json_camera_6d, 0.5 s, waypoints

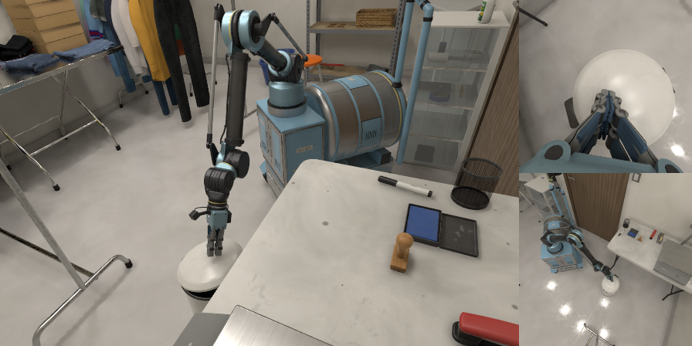R -156 268 1091, -10 97 22, -36 -24 90, 0. Camera 1295, -8 -81 -58
{"arm": {"position": [-0.156, 0.268, 1.091], "rotation": [-0.926, -0.004, -0.376, -0.364, -0.243, 0.899], "gripper": 0.000}}

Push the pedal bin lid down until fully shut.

{"arm": {"position": [-0.138, 0.312, 1.112], "rotation": [-0.927, 0.001, -0.376, -0.365, -0.243, 0.899], "gripper": 0.000}}
